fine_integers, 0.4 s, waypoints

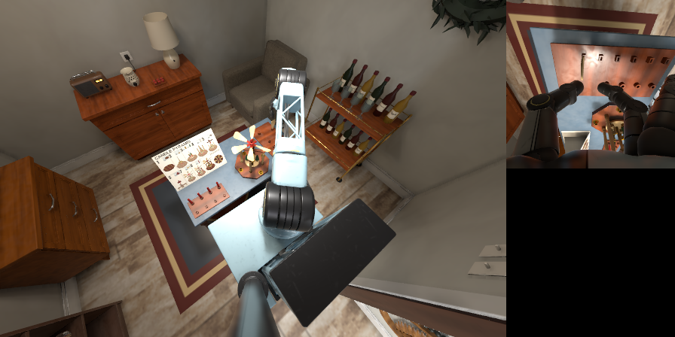R 727 -547 179, -4 10 -99, -100 -3 3, 25, tips 0 -25 176, 30 125 157, 0 23 178, -30 125 157. Camera -5 166 1151, 40 -28 -87, -57 -82 0
72709,-54745,17876,-22202,21562,1431,2454,0,-2487,17608,3034,12456,15716,0,2297,17777,-3034,12471,15696

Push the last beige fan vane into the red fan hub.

74512,-55745,16466,-22855,22225,884,2429,0,-2441,17603,3034,12396,15708,0,2303,17772,-3034,12468,15699
